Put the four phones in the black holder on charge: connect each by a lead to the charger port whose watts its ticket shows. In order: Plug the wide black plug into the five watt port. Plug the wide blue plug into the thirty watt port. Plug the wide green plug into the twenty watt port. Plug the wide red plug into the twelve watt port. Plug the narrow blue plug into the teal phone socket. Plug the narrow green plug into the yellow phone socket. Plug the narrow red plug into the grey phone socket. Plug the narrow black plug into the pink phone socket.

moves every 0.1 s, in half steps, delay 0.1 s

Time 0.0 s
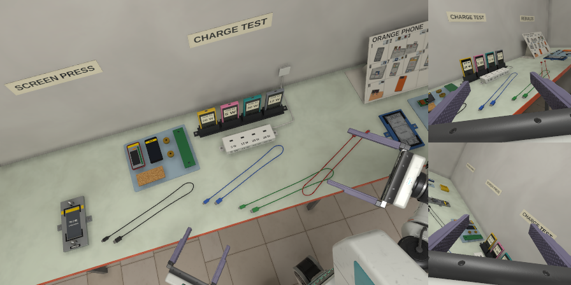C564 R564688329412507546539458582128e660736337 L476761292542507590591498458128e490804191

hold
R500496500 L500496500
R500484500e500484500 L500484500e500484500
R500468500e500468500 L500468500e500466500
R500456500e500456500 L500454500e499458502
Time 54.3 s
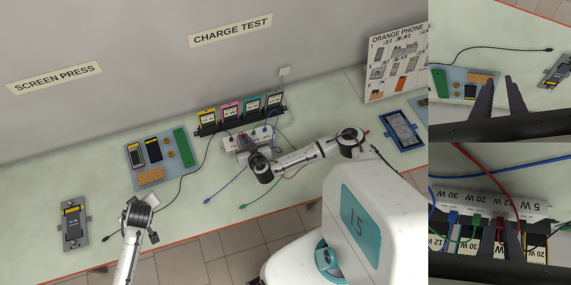C564 R508793399476553581404499473015e593734361 L416761319472590533424500435025e425713223

R500502500
hold
hold
hold
R500502500500500500510
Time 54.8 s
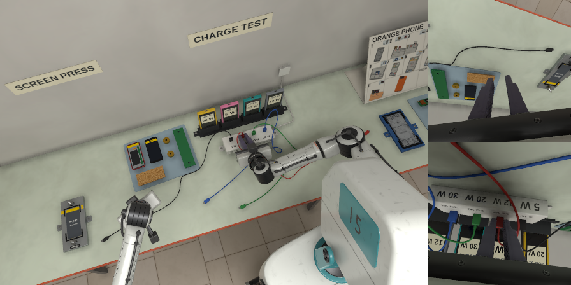C564 R508793399476553582404499473015e593734361 L416761319472590533424500435025e425713223

R500502500500500500506
hold
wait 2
R500500500
R501496496
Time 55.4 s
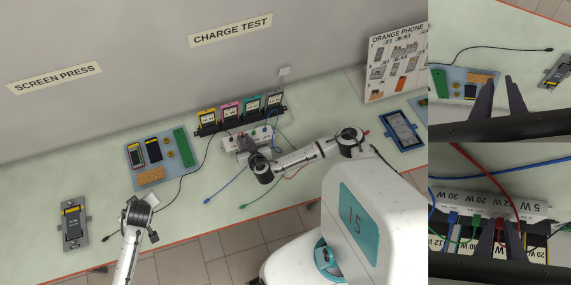C564 R508794399476553582404499473021e593734361 L416761319472590533424500435025e425713223

R504486481
R509474462498500499500
R508462442491506499500e486484502
R505458430481516496500e467480499
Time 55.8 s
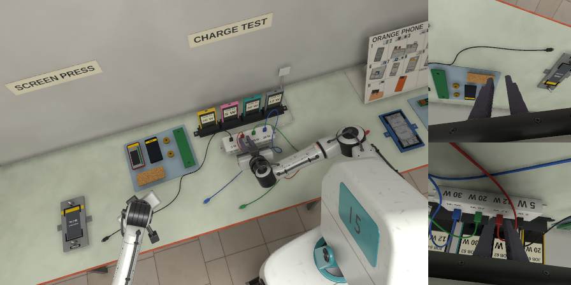C564 R510790393477554581404499473021e594734361 L416761319472590533424500435025e425713223

R499466428469528493500
R494478432457536492500
R486488436450538495500
R482492439450538499500e441496476
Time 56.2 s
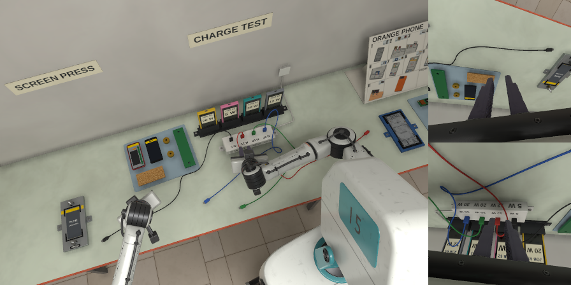C564 R509783378496574567400499495021e584731359 L416761319472590533424500435025e425713223

R478496441451538505500e448478483
R472496442451538507500e458464490
R467500443452538510500e465478488
R464502443454538514500
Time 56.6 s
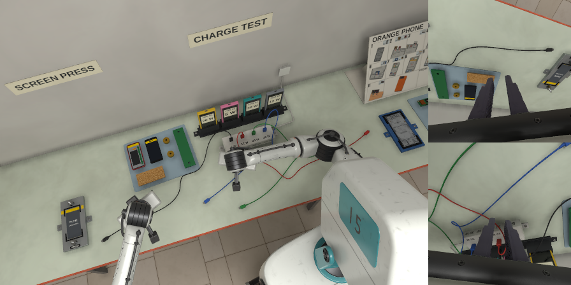C564 R503782365508594534403500524021e573727355 L416761319472590533424500435025e425713223

R458506444455538520500
R455508446455538522500
R451512448457538524500
R447516451459538527500
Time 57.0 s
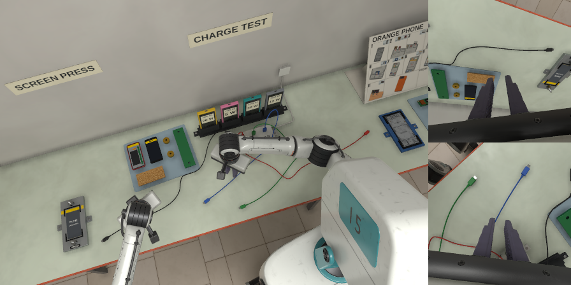C564 R494783353499600498414500552021e569730352 L416761319472590533424500435025e425713223

R447520453464536531500
R448522459467534530500
R452526467472530529500
R461530475479526527500
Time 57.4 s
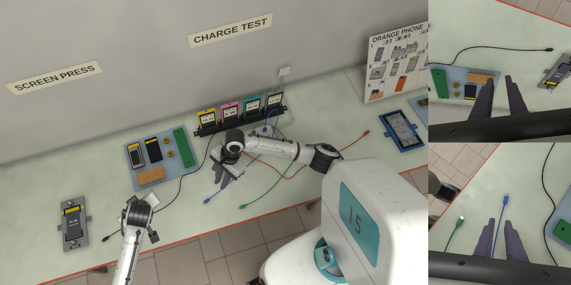C564 R483788343474593475431501573021e572741349 L416761319472590533424500435025e425713223

R474532484486518517500
R485532490494508508500
R493520495
R498508499
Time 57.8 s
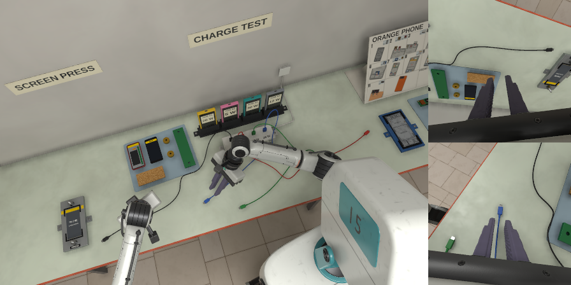C564 R478795340461587470440500580021e576750345 L416761319472590533424500435025e425713223

hold
hold
R481524485
R465546470
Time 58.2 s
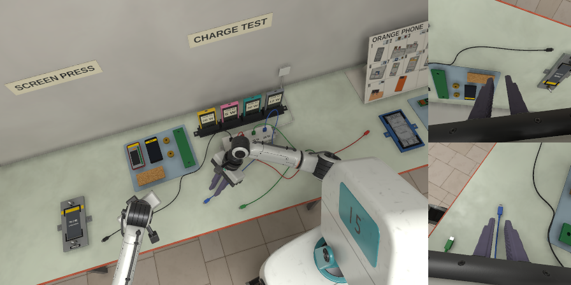C564 R477795340461587471440500580021e576750345 L416761319472590533424500435025e425713223

R466544472
R477530484
R489518492
R495510497
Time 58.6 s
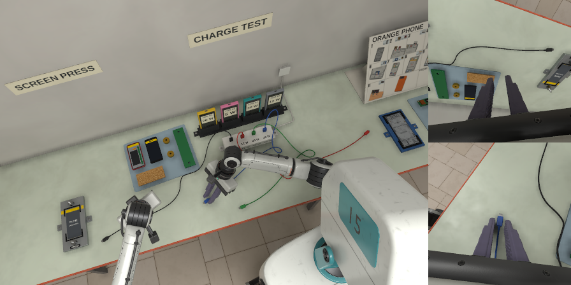C564 R471804334461587470439500580021e571752340 L416761319472590533424500435025e425713223

R498504499
hold
hold
R498504499499500502479
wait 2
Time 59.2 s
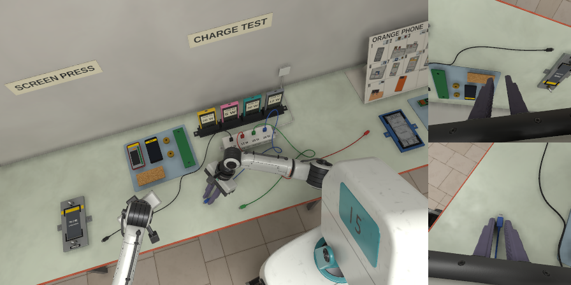C564 R471804334461587470439500580021e570752339 L416761319472590533424500435025e425713223

hold
hold
hold
R499490502
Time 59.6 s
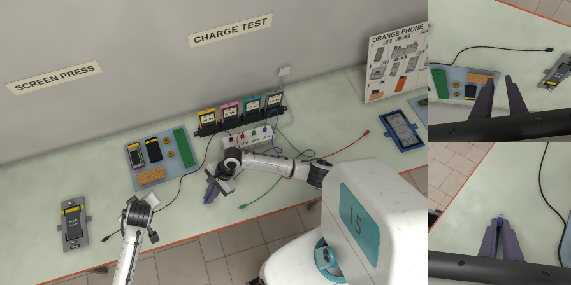C564 R470804334461587470439500579012e570752339 L416761319472590533424500435025e425713223

R500466503
R506436509
R513412519
R525400534505494493500
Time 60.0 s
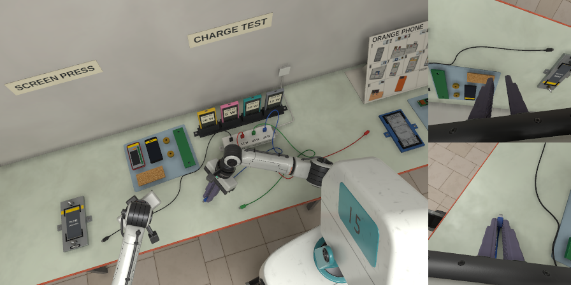C564 R471797335460587470440500580012e571750341 L416761319472590533424500435025e425713223

R540400547511486484500
R550408562520476475500
R559418573529468469500
R563428581536464466500
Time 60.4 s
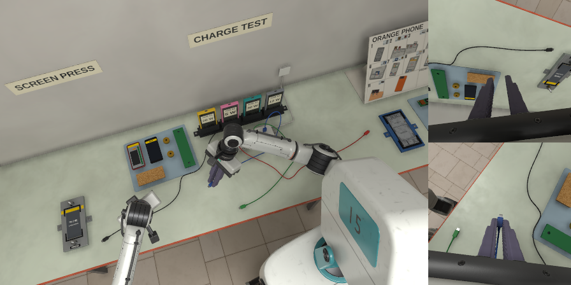C564 R479776345472593475432499573012e568736348 L416761319472590533424500435025e425713223

R563440585539464469500e486402517
R560450586541462470500e500402517
R559458587543462474500e513418519
R554462587545464478500e521444519
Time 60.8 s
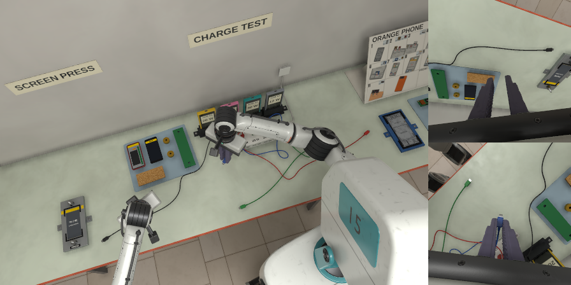C564 R492762363499600499414500551012e564715352 L416761319472590533424500435025e425713223

R550466586545464480500e532454520
R545470585547464484500e543462525
R542474583548462487500e554470528
R539476583547462492500
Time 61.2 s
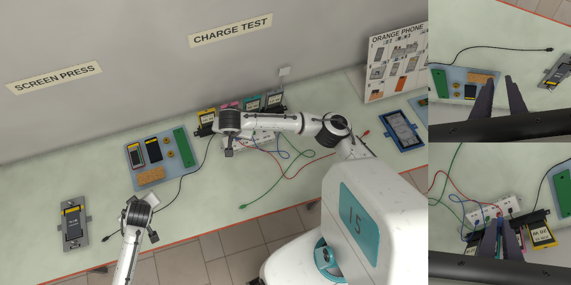C564 R503755382509593535403500525012e572704357 L416761319472590533424500435025e425713223

R537478584549464495500
R533480582550464498500
R532484581549464503500
R529488581545466505500
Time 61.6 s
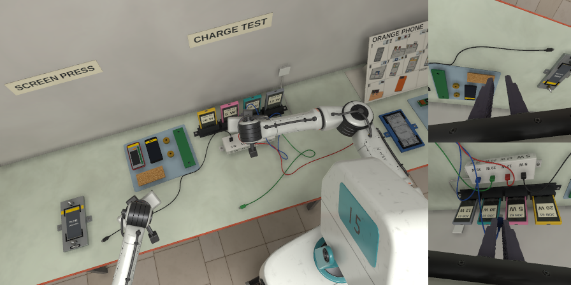C564 R511750401498573568400500497012e588701364 L416761319472590533424500435025e425714223

R529494584541468507500
R526506582530476506500
R522522574
R513532558
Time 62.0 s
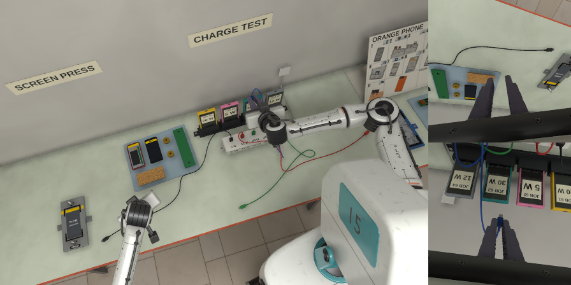C564 R518749419477550584404500474012e607705367 L416761319472590533424500435025e425714223

R505534538
R501526520
R500512507
hold
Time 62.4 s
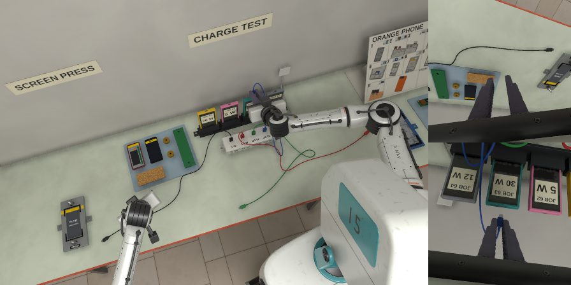C564 R519755428476549584404500473012e609709367 L416761319472590533424500435025e425714223

hold
hold
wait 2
R500506497501498498500
R500512497
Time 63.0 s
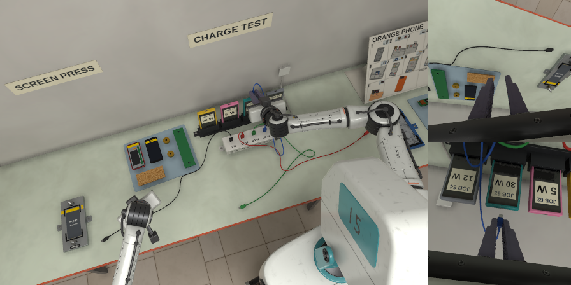C564 R519756428476549584404500473012e609709367 L416761319472590533424500435025e425714223

R500516500
R500514500
R500516500
R500518500498500499500
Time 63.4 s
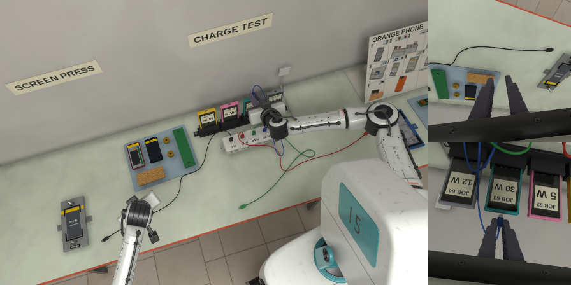C564 R519759428476549584404501472012e609710367 L416761319472590533424500435025e425714223

R501514498
hold
R500512500
hold
R501514498
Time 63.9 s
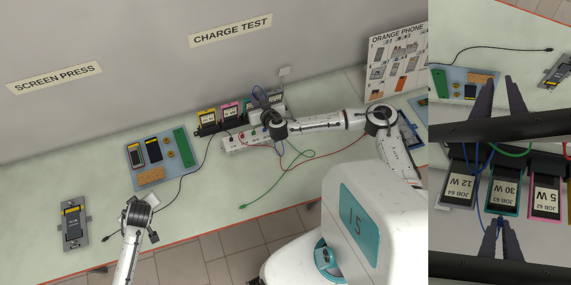C564 R519760428476548584404501472012e609711367 L416761319472590533424500435025e425714223

R501520498496500499500
R500526500494500498500
R501534498492500497500
R501538498490500498500e493502500
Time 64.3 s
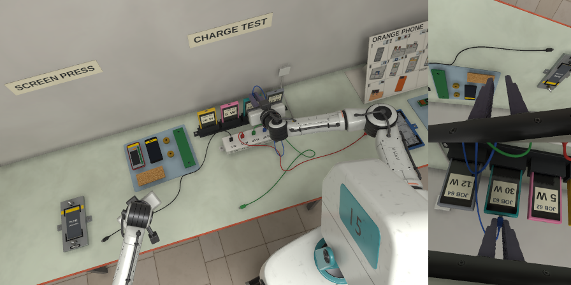C564 R519760428476548584404501472012e609712367 L416761319472590533424500435025e425714223

R502538497488500496500
R502534497491500496500
R501516498497500498500
R500504500501500498500
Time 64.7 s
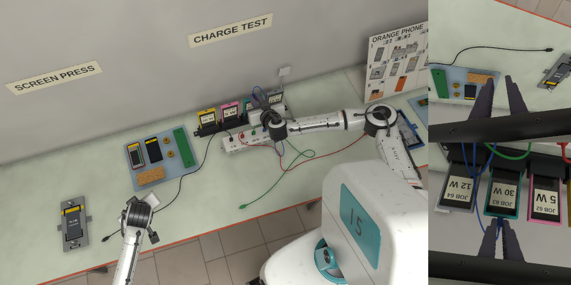C564 R519761428476549584404500473012e608711367 L416761319472590533424500435025e425713223

R500502500
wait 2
R500502500500500500510
R500502500500500500509
hold
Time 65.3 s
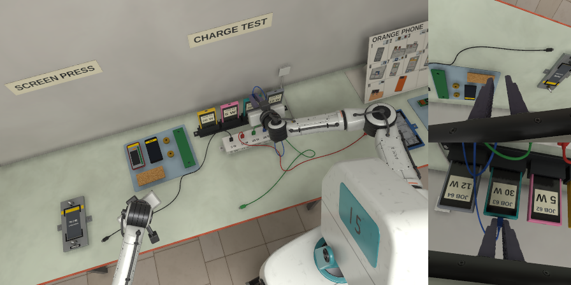C564 R519761428477548584404501473012e608712367 L416761319472590533424500435025e425713223

hold
hold
hold
R503492492
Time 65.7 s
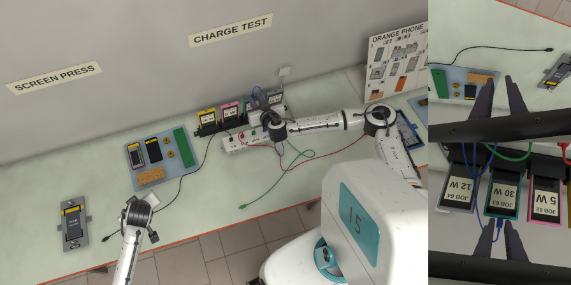C564 R519761428477549584404501473021e608712367 L416761319472590533424500435025e425713223

R507480476
R510466454497502500500
R512454433494504498500e506470502
R515454423485514497500e483464500 Le500500500
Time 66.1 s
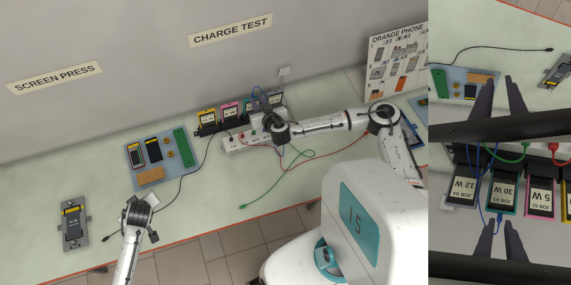C564 R521756420477550584404501473021e610710367 L416761319472590533424500435025e425713223

R516466418472530495500e451464497
R512482416460540494500
R508492415455542495500
R508500415454540500500e441478490
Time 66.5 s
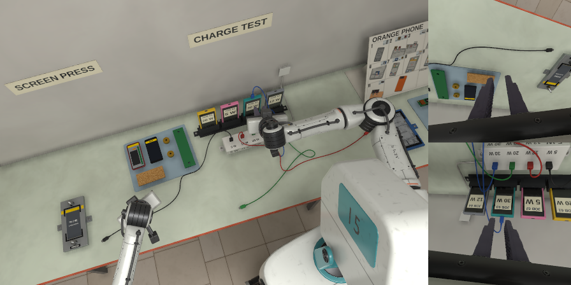C564 R524750402497568573400500495021e602703367 L416761319472590533424500435025e425714223

R505506416456540504500e452464488
R500510417458542507500e465458488
R498518416457542509500e475458487
R493522415458540515500e490476493
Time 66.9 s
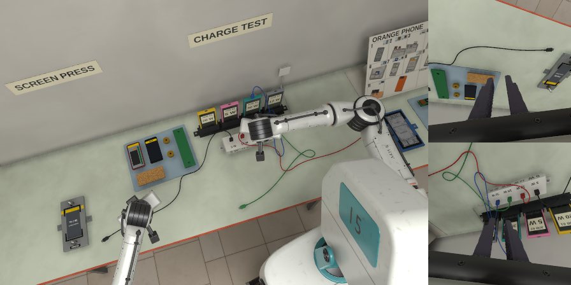C564 R525751384512588546403500526021e591696364 L416761319472590533424500435025e425713223

R493528415459540517500e503508502
R490534413459540520500e511530508
R487538413462540523500
R485542414466540525500
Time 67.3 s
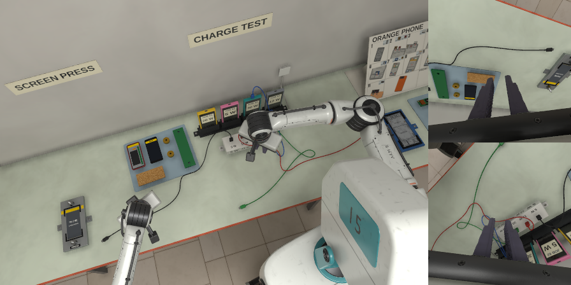C564 R523758365508599514416500554021e591696364 L416761319472590533424500435025e425713223

R483548415466540528500
R481556419468540532500
R478566419472540534500e558582504
R478572424474540533500
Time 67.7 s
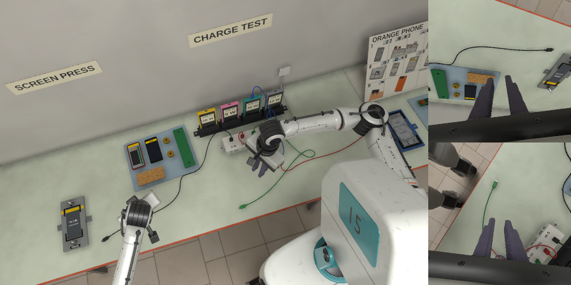C564 R519769347487599490436499577021e600709367 L416761319472590533424500435025e425714223

R479578432479538534500
R482578446483530527500e555604477
R487572462488520521500e538632456
R493562478494512513500e527618451
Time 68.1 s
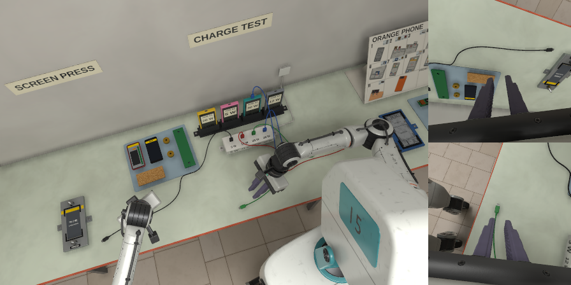C564 R515786333462591482457500591021e612729364 L416761319472590533424500435025e425713223

R498550489e512572465
R499532494
R498514499
R500504500
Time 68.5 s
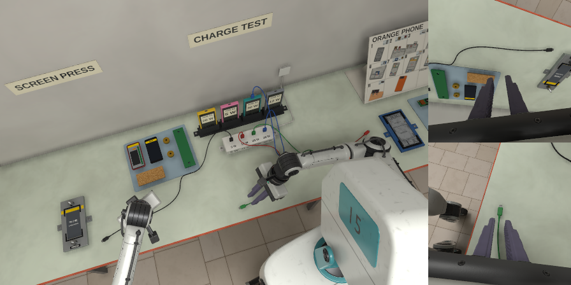C564 R514795331458589482461500592021e615746357 L416761319472590533424500435025e425714223

hold
hold
R480524491
R461548483
R464546482500498500500
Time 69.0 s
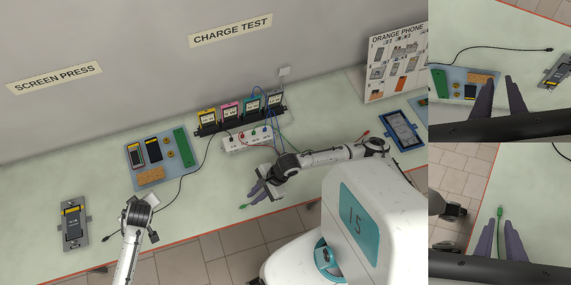C564 R512797330458589482461500592021e614747356 L416761319472590533424500435025e425714223

R478530490
R488518496
R494512498
hold
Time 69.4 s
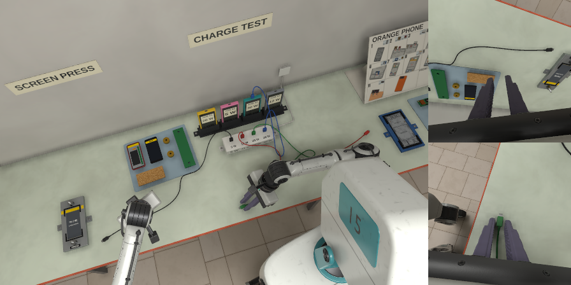C564 R507804328458589482460500592021e608751354 L416761319472590533424500435025e425714223

hold
R498504499500500500479
hold
hold
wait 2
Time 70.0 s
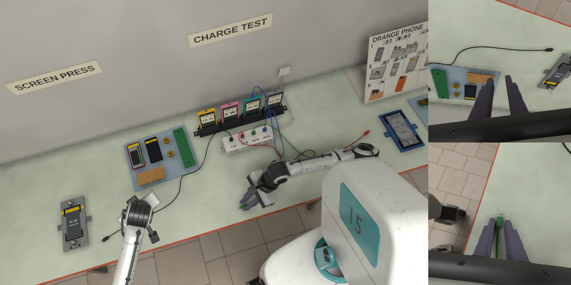C564 R507805328458589482460500592018e608751354 L416761319472590533424500435025e425714223

hold
hold
hold
R497492500
R499470502
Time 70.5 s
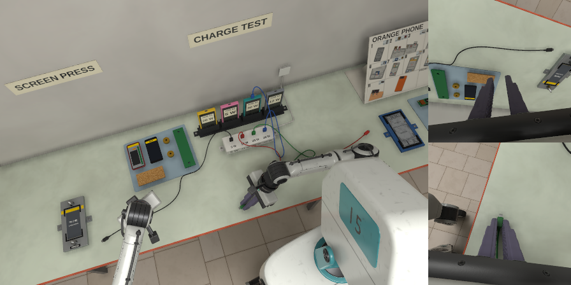C564 R506805327458589482460500592012e608751354 L416761319472590533424500435025e425714223

R495440507
R492416514e484460523
R489402526502494494500e464440531
R486398541507484483500
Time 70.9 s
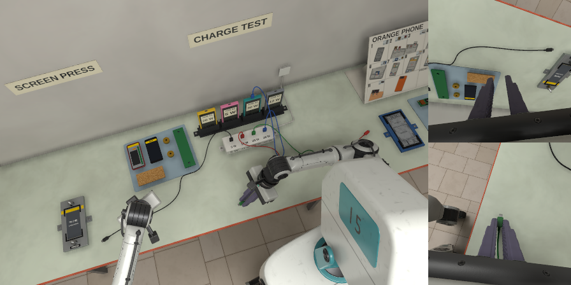C564 R505793329458589482460500592012e606747357 L416761319472590533424500435025e425713223

R481406555514472473500
R480418564521464466500
R482432568527462465500
R481442570528460466500
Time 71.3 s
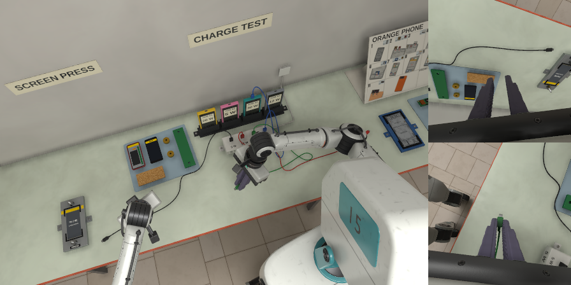C564 R502773340478596485443500582012e588728361 L416761319472590533424500435025e425713223

R480452571532460468500
R480460571535460471500e422414465
R479464573538460473500e438418459
R477468574540460477500e442438457
